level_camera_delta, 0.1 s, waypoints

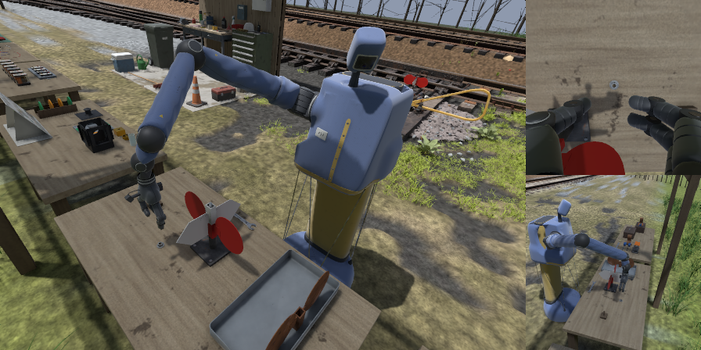R -379 781 802, 0 100 1, -67 0 74, 59, tips 0 -49 176, 15 32 161, -15 33 162. Base. Camera 945, 4 56 83, 100 -6 0

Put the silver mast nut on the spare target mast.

R502536499499502501488t500509490i500492500m500494499 B500500500
